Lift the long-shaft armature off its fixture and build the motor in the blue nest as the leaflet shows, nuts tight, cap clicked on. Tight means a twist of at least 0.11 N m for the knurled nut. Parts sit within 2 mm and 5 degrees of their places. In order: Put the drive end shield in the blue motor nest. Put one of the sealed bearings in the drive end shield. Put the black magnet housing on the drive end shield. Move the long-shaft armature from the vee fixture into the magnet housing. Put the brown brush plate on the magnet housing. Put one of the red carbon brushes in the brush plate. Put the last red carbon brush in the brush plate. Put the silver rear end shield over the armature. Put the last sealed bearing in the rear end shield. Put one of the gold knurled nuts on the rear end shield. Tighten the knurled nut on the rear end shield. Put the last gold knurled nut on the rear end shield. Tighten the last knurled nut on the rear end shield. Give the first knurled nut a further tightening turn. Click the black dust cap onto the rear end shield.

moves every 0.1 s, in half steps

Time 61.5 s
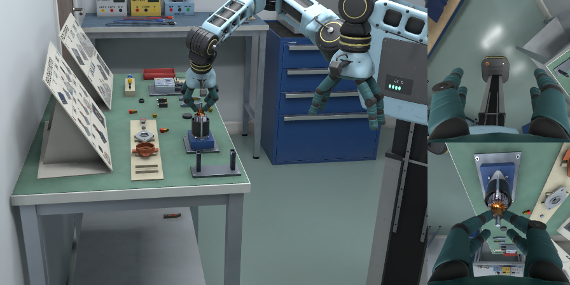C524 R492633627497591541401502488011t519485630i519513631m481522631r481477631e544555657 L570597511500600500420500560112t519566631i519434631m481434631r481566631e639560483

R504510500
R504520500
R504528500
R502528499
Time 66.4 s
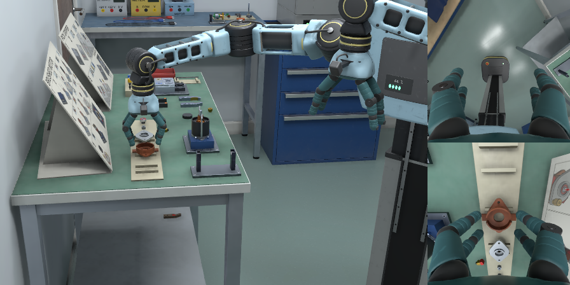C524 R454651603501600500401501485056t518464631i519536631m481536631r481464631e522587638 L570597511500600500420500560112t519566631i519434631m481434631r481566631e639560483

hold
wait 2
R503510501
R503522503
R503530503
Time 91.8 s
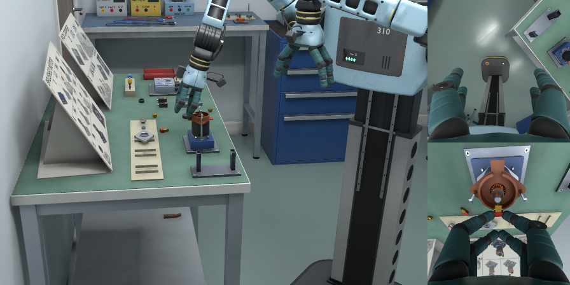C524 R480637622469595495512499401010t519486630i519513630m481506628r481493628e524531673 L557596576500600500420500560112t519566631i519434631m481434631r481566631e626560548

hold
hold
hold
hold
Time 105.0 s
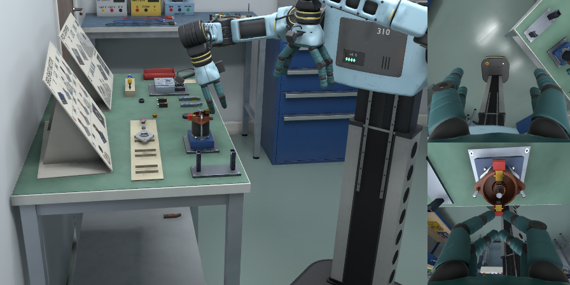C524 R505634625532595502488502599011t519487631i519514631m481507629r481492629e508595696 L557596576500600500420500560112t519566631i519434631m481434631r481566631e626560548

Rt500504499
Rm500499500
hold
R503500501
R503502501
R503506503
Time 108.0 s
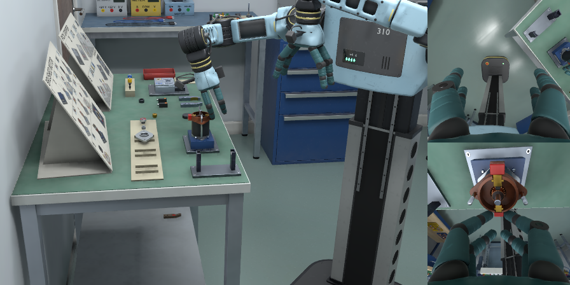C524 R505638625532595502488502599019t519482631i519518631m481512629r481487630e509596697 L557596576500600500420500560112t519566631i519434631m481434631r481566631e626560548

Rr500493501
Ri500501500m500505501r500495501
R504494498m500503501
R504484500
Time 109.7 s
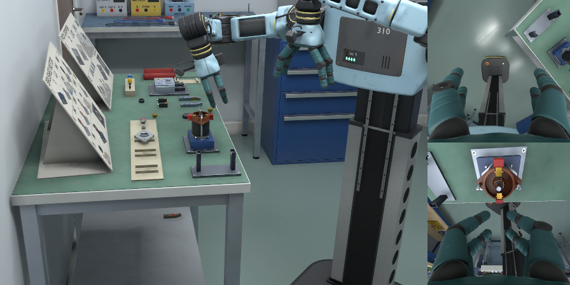C524 R505628625532595502488502599026t519479631i519521631m481521631r481479631e508594696 L557596576500600500420500560112t519566631i519434631m481434631r481566631e626560548

R486498502499500503500t500489500i500512500m500512500r500488500
R465498504499500507500t500480500i500520500m500520500r500480500
R431498507499498513500e495498487
R398498510499498520500e492494480
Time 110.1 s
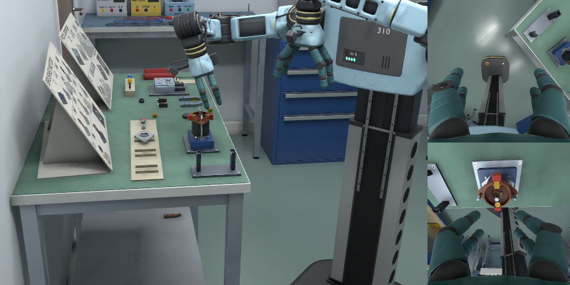C524 R498628626529596502488502599061t519461631i519538631m481537631r481463631e508594695 L557596576500600500420500560112t519566631i519434631m481434631r481566631e626560548

R368498511499498524500e489494472
R347498513499498529500t500499500
R337508515498498531500
R339522514498498531500r500499500
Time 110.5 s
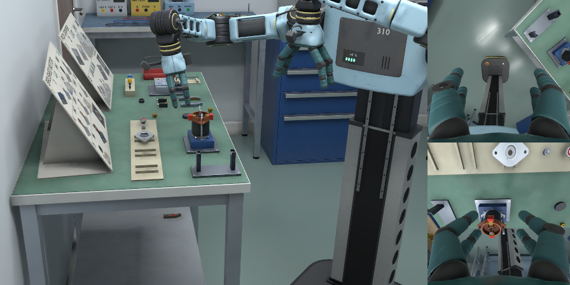C524 R475629627516599501487502599065t519459631i519540631m481540631r481460631e506593690 L557596576500600500420500560112t519566631i519434631m481434631r481566631e626560548

R356560514499498529500
R380594513500498526500
R405610511501498523500
R428604510499498520500
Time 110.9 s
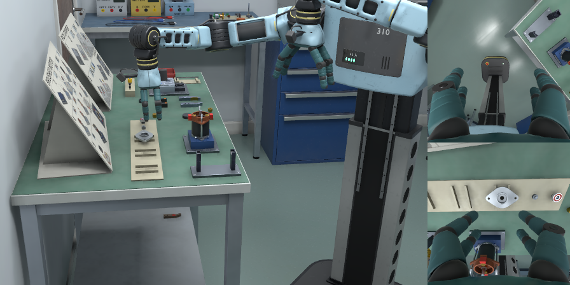C524 R455642629505600500486500599065t519459631i519540631m481540631r481459631e505596684 L557596576500600500420500560112t519566631i519434631m481434631r481566631e626560548

R453582506
R476558504
R490536502
R498522501
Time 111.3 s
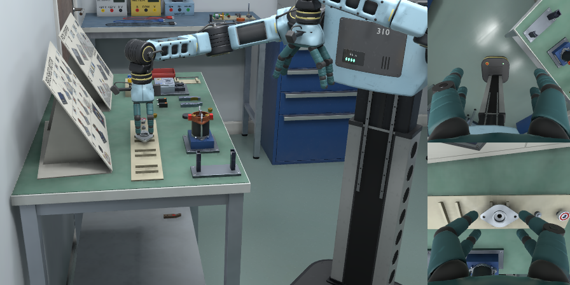C524 R450652629501600500485500599065t519459631i519540631m481540631r481459631e506599682 L557596576500600500420500560112t519566631i519434631m481434631r481566631e627560548

hold
hold
R503500501
hold
hold
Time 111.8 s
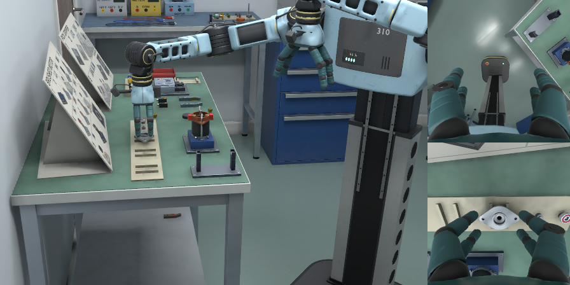C524 R450653629501600500485500599065t519459631i519540631m481540631r481459631e506600683 L557596576500600500420500560112t519566631i519434631m481434631r481566631e626560548

R503510503
R503522503
R503530503
R503530501
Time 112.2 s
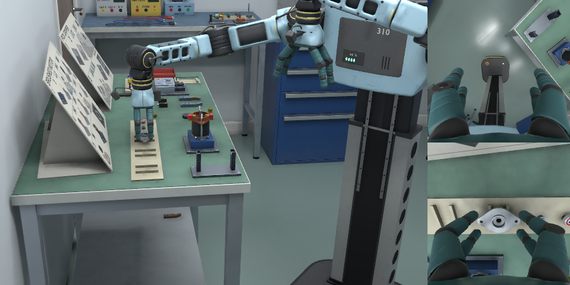C524 R450656630501600500485500599065t519459631i519540631m481540631r481459631e506600683 L557596576500600500420500560112t519566631i519434631m481434631r481566631e626560548

R503524501
R504516500
hold
hold
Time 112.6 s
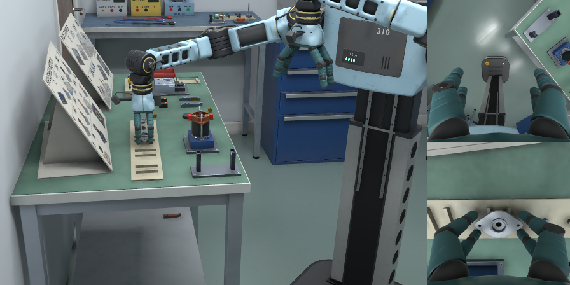C524 R450659630501600500485500599065t519459631i519540631m481540631r481459631e506601682 L557596576500600500420500560112t519566631i519434631m481434631r481566631e626560548

hold
R503498501
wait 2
Rt500512500i500488500m500488500r500512500
hold
Rt500512500i500488500m500488500r500512500
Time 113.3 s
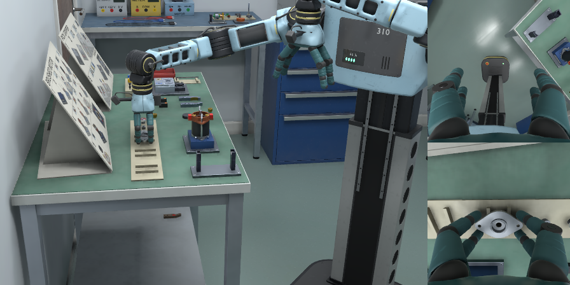C524 R450659630501600500485500599050t519467631i519534631m481534631r481466631e506601682 L557596576500600500420500560112t519566631i519434631m481434631r481566631e626560548

Rt500501499i500497499m500497499r500503499
Rt500504498i500492498m500492498r500508498
Rt500508498i500486497m500485497r500514497
R503490501t500510498i500484496m500484496r500516496
R503476501i500486497m500485497r500515497
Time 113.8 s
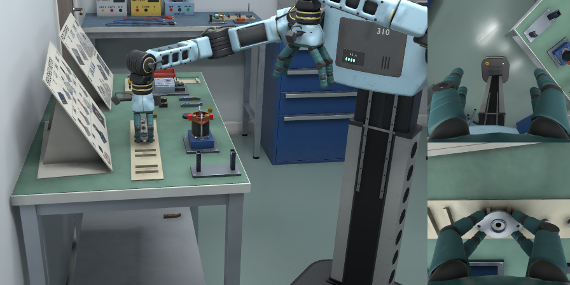C524 R450659630501600500485500599043t519470630i519530631m481530631r481470631e506601682 L557596576500600500420500560112t519566631i519434631m481434631r481566631e626560548

R503464501
R504458500m500487497
R504462500
R504472500
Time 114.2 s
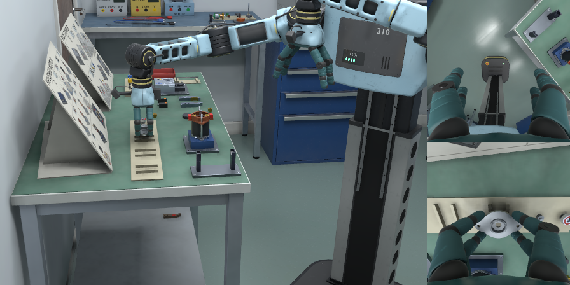C524 R450654630500600500485500599043t519470630i519529631m481529631r481470631e506600683 L557596576500600500420500560112t519566631i519434631m481434631r481566631e626560548

R503480501
hold
hold
hold
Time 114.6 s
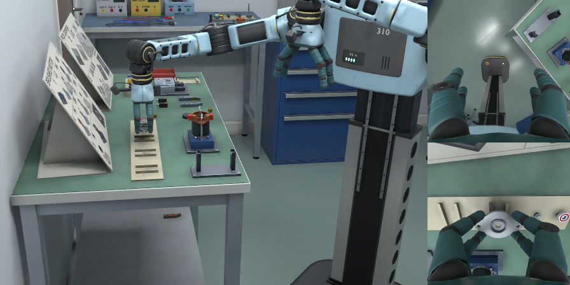C524 R450652630501600500485500599043t519470630i519529631m481529631r481470631e506599683 L557596576500600500420500560112t519566631i519434631m481434631r481566631e626560548

hold
hold
R509484501
R515468500
R532442498
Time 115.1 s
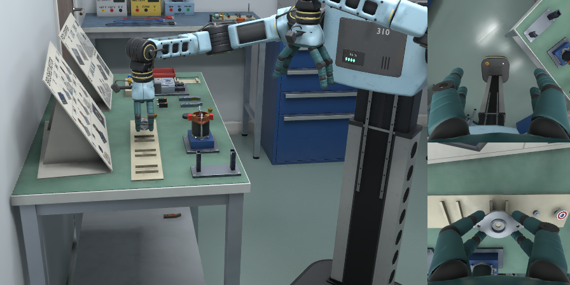C524 R451649630500600500485500599043t519470630i519529631m481529631r481470631e506598683 L557597576500600500420500560112t519566631i519434631m481434631r481566631e626560548

R550420495
R568398491
R586388488
R609404487
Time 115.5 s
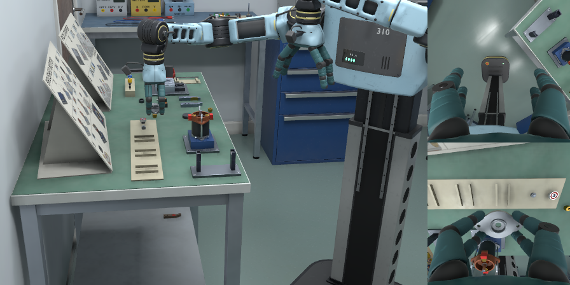C524 R461635628500600500485500599043t519470630i519529630m481529631r481470631e506594688 L557596576500600500420500560112t519566631i519434631m481434631r481566631e626560548

R631430483501502497500
R648460482
R653482482
R632502484501502497500
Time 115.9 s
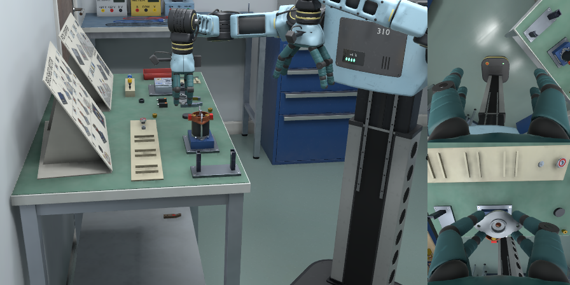C524 R482628625499600500486500599043t519470630i519529631m481529631r481470631e507591695 L557596576500600500420500560112t519566631i519434631m481434631r481566631e626560548

R606518489
R566526492
R537528495
R517524499
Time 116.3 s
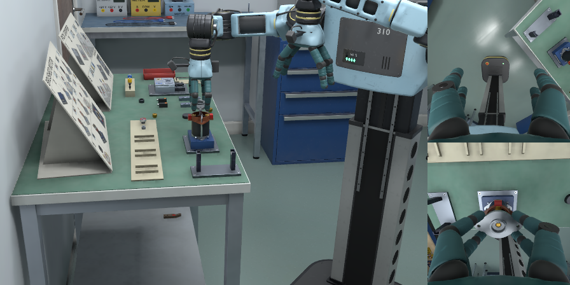C524 R492632624500600500487500599043t519470630i519529631m481529631r481470631e508590697 L557596576500600500420500560112t519566631i519434631m481434631r481566631e626560548

R509516501
hold
R504502500
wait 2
Rt499508499i501487497m501487497r501514497
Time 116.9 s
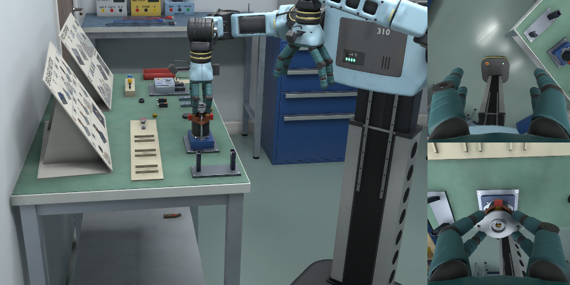C524 R493634624500600500487500599043t519470630i519529630m481529631r481470631e508590698 L557596576500600500420500560112t519566631i519434631m481434631r481566631e626560548

Ri501487497m501487497r501514497
Ri501487497m501487497r501514497
Ri501487497m501487497r501514497
Ri501487497m501487497r501514497
Ri501487497m501487497r501514497
Ri501487497m501487497r501514497
R504502500i502487497m502487497r502514497
R504506500i502487497m502487497r502514497
R504508500i502487497m502487497r502514497
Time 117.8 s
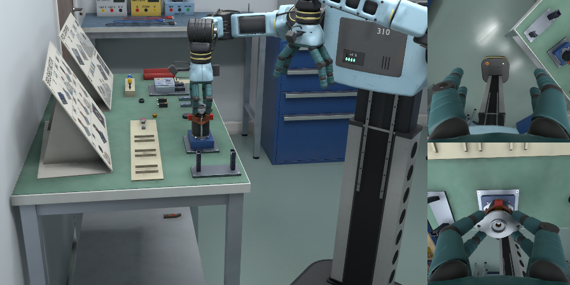C524 R493634624500600500487500599043t519470631i519529630m481529631r481470631e508590698 L557596576500600500420500560112t519566631i519434631m481434631r481566631e626560548

R503508501i502487497m502487497r502514497
R503508501i502487497m502487497r502514497
R503506501i502487497m502487497r502514497
Ri502487497m502487497r502514497
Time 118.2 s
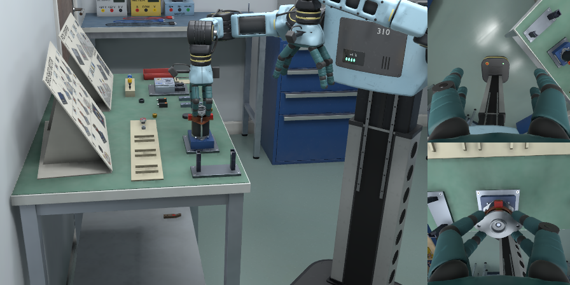C524 R493636624501600500487500599043t519470631i519529630m481529631r481470631e508591698 L557596576500600500420500560112t519566631i519434631m481434631r481566631e626560548

Ri502487497m502487497r502514497
Ri502487497m502487497r502514497
Ri502487497m502487497r502514497
Ri502487497m502487497r502514497
Ri502487497m502487497r502514497
Ri502487497m502487497r502514497
Ri502487497m502487497r502514497
Ri502487497m502487497r502514497
Ri502487497m502487497r502514497
Ri502487497m502487497r502514497
R504504500i502487497m502487497r502514497
R504510500i502487497m502487497r502514497
R503512501i502487497m502487497r502514497
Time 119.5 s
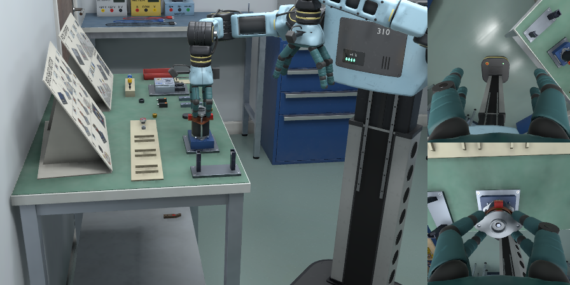C524 R493637624500600500487500599043t519470631i519529630m481529631r481470631e508591698 L557596576500600500420500560112t519566631i519434631m481434631r481566631e626560548

R503512501i502487497m502487497r502514497
Ri502487497m502487497r502514497
Ri502487497m502487497r502514497
Ri502487497m502487497r502514497
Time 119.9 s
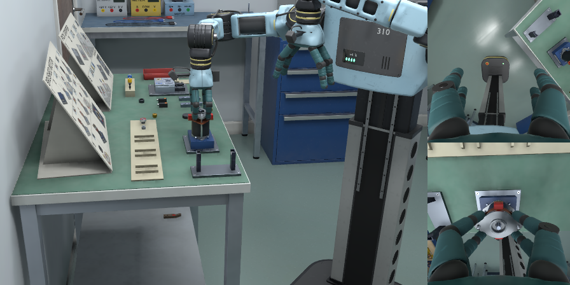C524 R493638624501600500487500599043t519470631i519529630m481529631r481470631e508591698 L557596576500600500420500560112t519566631i519434631m481434631r481566631e626560548

Ri502487497m502487497r502514497
Ri502487497m502487497r502514497
Ri502487497m502487497r502514497
Rt499506499i502490498m502490498r502510498
Rt500502500i501497500m501497500r501504500
Rt500499500i500501500m500501500r500499500
Rt500497500i500503500m500503500r500497500
R503500501t500495500i500505500m500505500r500495500
Rt499492500i500508500m500509500r500492500
Rt499491500i500509500m500509500r500492500
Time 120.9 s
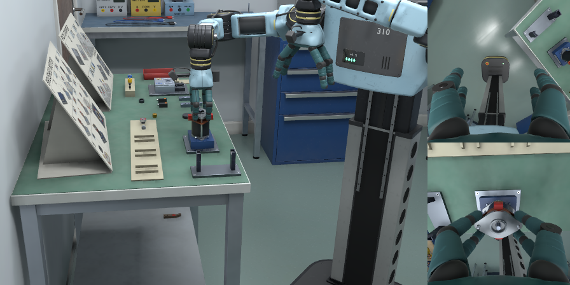C524 R493638624500600500487500599054t519465631i519535631m481535631r481465631e508591698 L557596576500600500420500560112t519566631i519434631m481434631r481566631e626560548

Rt499496500i500505500m500505500r500495500
Ri500502500m500501500r500498500
hold
R503496501r500501500
R503490501
R503480501
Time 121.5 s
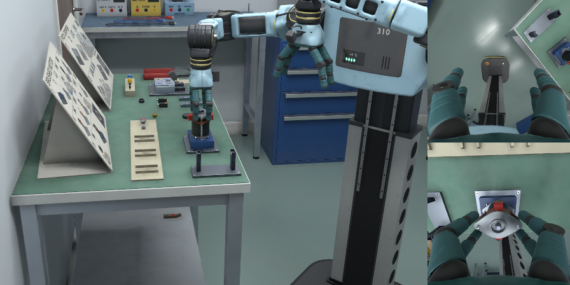C524 R493638624500600500487500599063t518460631i519540631m481539631r481461631e508591698 L557596576500600500420500560112t519566631i519434631m481434631r481566631e626560548

R504468500
R504460500
R504460500
R503466501
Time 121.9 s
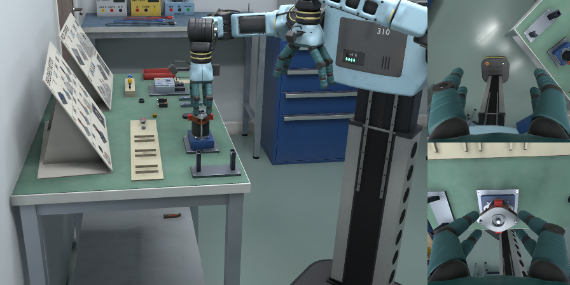C524 R493633624500600500487500599063t518460631i519540631m481539631r481461631e508590698 L557596576500600500420500560112t519566631i519434631m481434631r481566631e626560548

R503476501
R503482501
hold
hold
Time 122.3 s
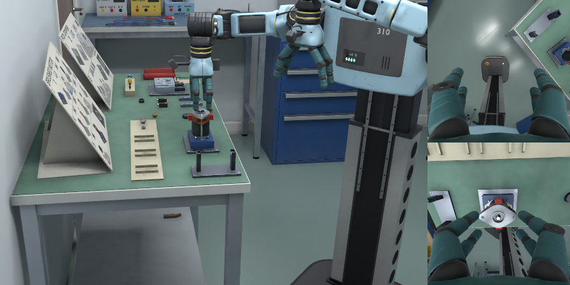C524 R493630624500600500487500599063t518460631i519540631m481539631r481461631e508590697 L557596576500600500420500560112t519566631i519434631m481434631r481566631e626560548

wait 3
Rt500499501i500501501m500501501r500498501
Rt500493502i500507502m500508502r500492502
Rt500484502i500517502m500517502r500482502
Rt500478500i500521500m500522500r500477500
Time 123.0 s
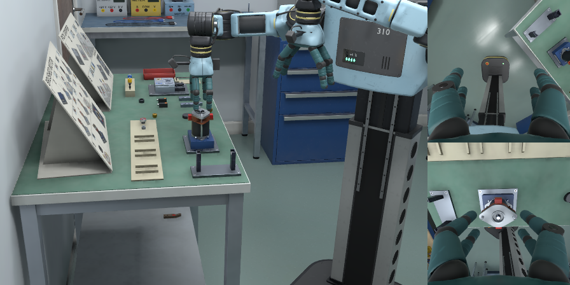C524 R493630624500600500487500599077t518453633i519546633m481546633r481454633e508590697 L557596576500600500420500560112t519566631i519434631m481434631r481566631e626560548

Ri500520498m500520498r500480498
Rt500488498i500513498
Rt500495499
hold
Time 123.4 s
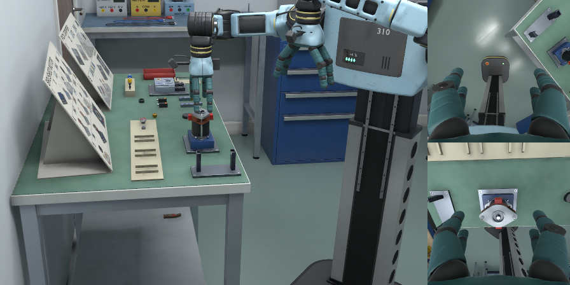C524 R493630624500600500487500599112t518435631i519565631m481565631r481435631e508590697 L557596576500600500420500560112t519566631i519434631m481434631r481566631e626560548

Rr500499500
R500494504t500512500i500488500m500488500r500512500
R493488509
R476484525t500511500i500489500m500488500r500511500
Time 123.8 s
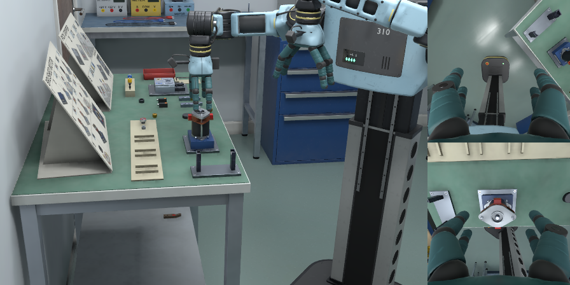C524 R492629625501600500487500599095t518445632i519556631m481556631r481444632e508590697 L557596576500600500420500560112t519566631i519434631m481434631r481566631e626560548

R453488548t500510499i500490499m500489499r500510499
R428494571t500511499i500489500m500489499r500511500
R407496590t500511494i500489495m500489493r500511495
R397508601t500513486i500488488m500487487r500512488
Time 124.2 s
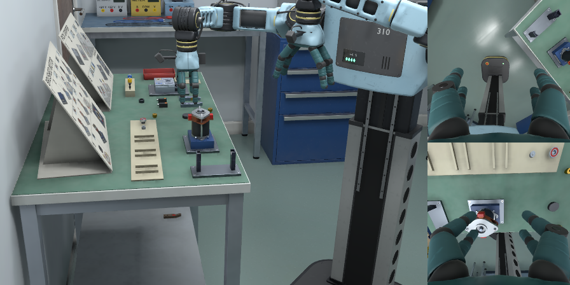C524 R481628635501600500487500599070t518458628i519544629m481543628r481456629e510584704 L557596576500600500420500560112t519566631i519434631m481434631r481566631e626560548

R394526604t500516483i500483483m500483483r500517483
R395548602t500513485i500485484m500486485r500515484
R400568598t500510490i500489488m500490489r500511488
R404584594t500508495i500492492m500492493r500508492
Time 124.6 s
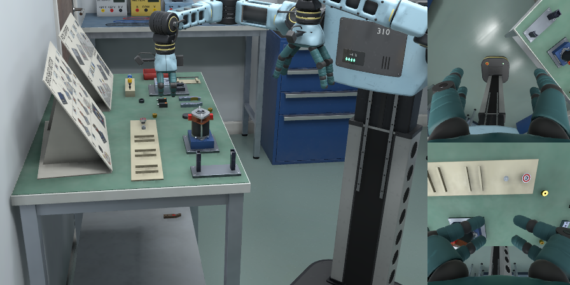C524 R464636650502600500487500599037t518474611i519528612m481527612r481473612e513578708 L557596576500600500420500560112t519566631i519434631m481434631r481566631e626560548

R408590592t500501500i500499499m500499499r500501499
R423590580t500502499i500496498m500496498r500504498
R441584561t500502499
R464572539t500501498i500498498r500502498
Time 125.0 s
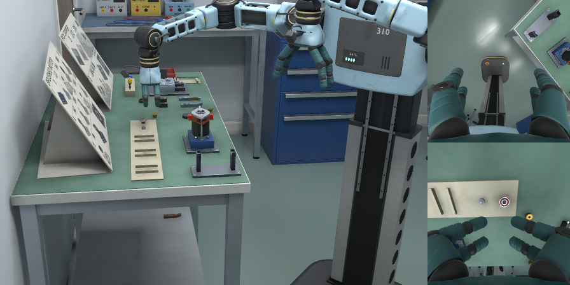C524 R452650662502600500487500599030t518477609i519524610m481523610r481476610e512581707 L557596576500600500420500560112t519566631i519434631m481434631r481566631e627560548

R484556519t500502499i500498499m500498499r500502499
R497540508i500497498m500498498r500503498
R501526502t500504498i500494497m500495497r500506497
R503514501t500500501i500499500m500499500r500501500
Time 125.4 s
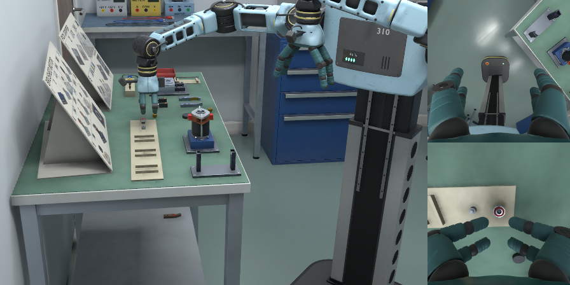C524 R450656663501600500487500599024t518480608i519520608m481520607r481480608e512584706 L557596576500600500420500560112t519566631i519434631m481434631r481566631e627560548

Rt500499501
Rm500502502
hold
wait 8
R503510501
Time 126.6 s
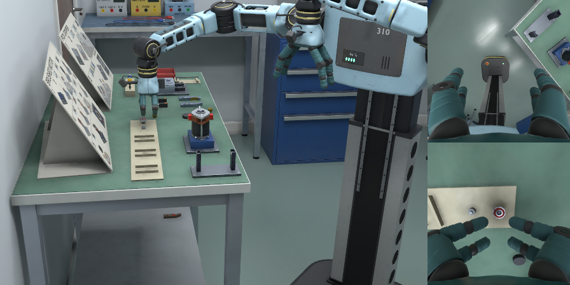C524 R450657663501600500487500599027t518478609i519521609m481522609r481479609e512584706 L557596576500600500420500560112t519566631i519434631m481434631r481566631e626560548

R503522503
R503528503
R503526501
R503520501
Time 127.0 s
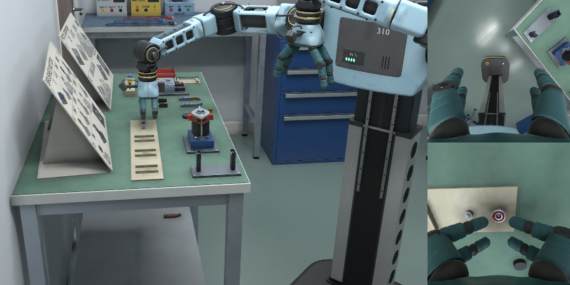C524 R450661664501600500487500599027t518478609i519521609m481522609r481479609e511585705 L557596576500600500420500560112t519566631i519434631m481434631r481566631e626560548

R503512501
R503506501
hold
hold
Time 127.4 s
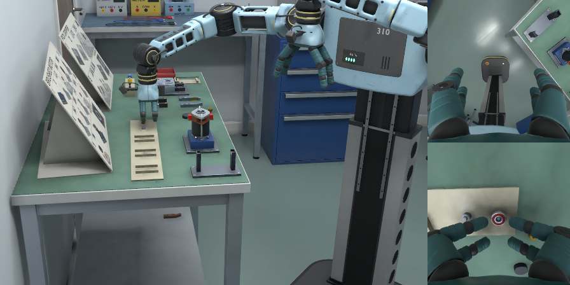C524 R450662664501600500487500599027t518478609i519521609m481522609r481479609e511586705 L557596576500600500420500560112t519566631i519434631m481434631r481566631e627560548

hold
Rt500505500i500495500m500495500r500505500
hold
Rt500505500i500495500m500495500r500505500
Rt500505500i500495500m500495500r500505500
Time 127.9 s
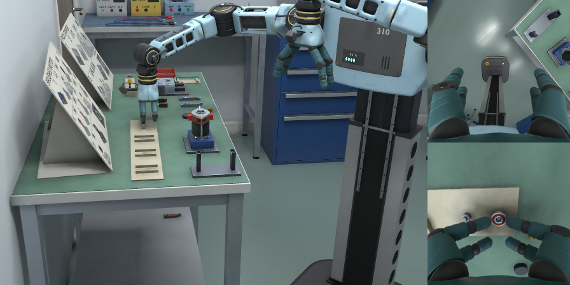C524 R450662664501600500487500599018t518483609i519517609m481517609r481483609e511586705 L557596576500600500420500560112t519566631i519434631m481434631r481566631e626560548

Rt500505500i500495500m500495500r500505500
Rt500502499i500497499m500497499r500503499
R504496500t500502498i500497498m500497498r500503498
R503486501t500503498i500495498m500496498r500504498
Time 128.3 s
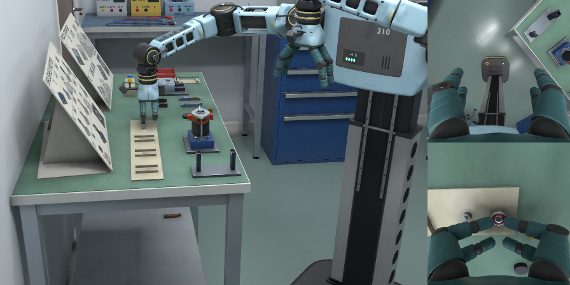C524 R450662664500600500487500599011t518486609i519514609m481513608r481487608e511586705 L558596576500600500420500560112t519566631i519434631m481434631r481566631e626560548

R503472501i500495498m500496498r500504498
R503460501t500504498i500495497m500496498
R504458500i500494496m500497498r500503498
R504466500t500505497i500493495m500497498
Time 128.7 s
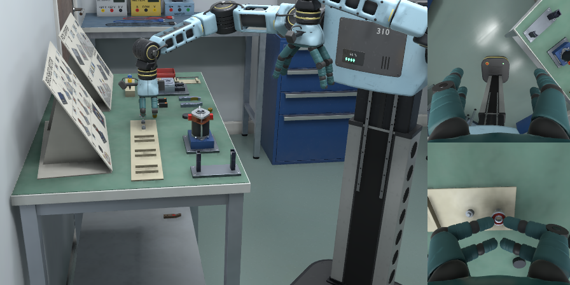C524 R450658664500600500487500599011t518486609i519514609m481509606r481491606e512584706 L557596576500600500420500560112t519566631i519434631m481434631r481566631e626560548

R504476500i500492495r500503499
R503486501t500506497i500491495m500497499r500503499
Ri500491494
Rm500499500
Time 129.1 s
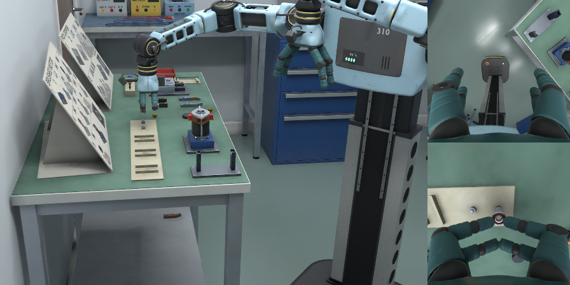C524 R450655664500600500487500599011t519487609i519514609m481507605r481493605e512583706 L557596576500600500420500560112t519566631i519434631m481434631r481566631e626560548

Rt500505497i500492495r500499500
Rt500504498i500493496m500501501r500499501
Rt500503498i500494496m500502501r500498501
hold
Ri500495497m500502501r500498501
Rt500503499
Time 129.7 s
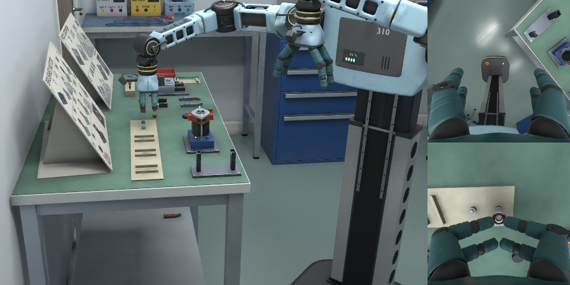C524 R450655664501600500487500599011t519487609i519514610m481509607r481491607e512583706 L557596576500600500420500560112t519566631i519434631m481434631r481566631e626560548

hold
R504496500t500503498i500494496r500501500
R504482500
R509464496500498500500i500495497r500501500
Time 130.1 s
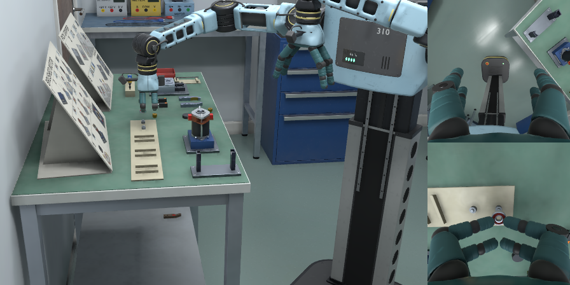C524 R450654664501600500487500599011t519487609i519514609m481509607r481491607e512583706 L557596576500600500420500560112t519566631i519434631m481434631r481566631e626560548

R527444482500490500500t500503498r500499500
R551426462500482500500
R576412443501474502500
R596404428500466500500
